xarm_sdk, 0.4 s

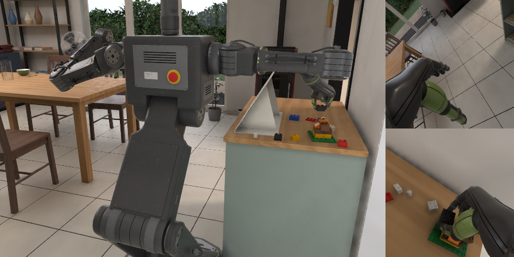R 406 -529 934, 29 7 -96, 23 -97 0, 14, tips 15 26 124, 16 67 125, 7 45 63, -10 43 56, -22 42 50. L 387 444 1028, 0 0 -100, -100 0 0, 96, tips 15 12 123, 21 -106 124, 4 -106 125, -13 -107 122, -28 -104 102. Base. Camera -1017 -465 1265, 89 33 -31, 35 -94 0
right.set_servo_cartesian([405.9, -529.0, 934.4, -179.8, -17.1, 13.1])
right.set_gripper_position(127)
right.move_thumb(15.2, 26.4, 124.1)
right.move_index(15.5, 67.0, 125.1)
right.move_middle(6.7, 44.6, 62.8)
right.move_ring(-9.9, 43.2, 55.8)
right.move_little(-21.7, 41.8, 50.5)
left.set_servo_cartesian([387.2, 443.8, 1027.9, 179.9, -0.1, -90.0])
left.set_gripper_position(850)
left.move_thumb(15.1, 12.0, 123.1)
left.move_index(21.1, -105.6, 124.2)
left.move_middle(4.0, -106.2, 125.3)
left.move_ring(-12.5, -106.9, 121.5)
left.move_little(-28.1, -104.4, 102.2)
base.move(0.0, 0.0, 0.0)

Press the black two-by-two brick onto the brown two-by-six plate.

right.set_servo_cartesian([387.7, -539.7, 916.4, -179.7, -19.7, 9.2])
right.set_gripper_position(0)
right.move_thumb(18.2, 47.4, 118.1)
right.move_index(18.4, 47.0, 118.3)
right.move_middle(6.7, 44.6, 62.7)
right.move_ring(-10.0, 43.5, 55.6)
right.move_little(-21.3, 41.8, 50.4)
left.set_servo_cartesian([387.0, 443.7, 1028.0, 179.9, -0.1, -90.0])
base.move(0.1, 0.1, 0.0)
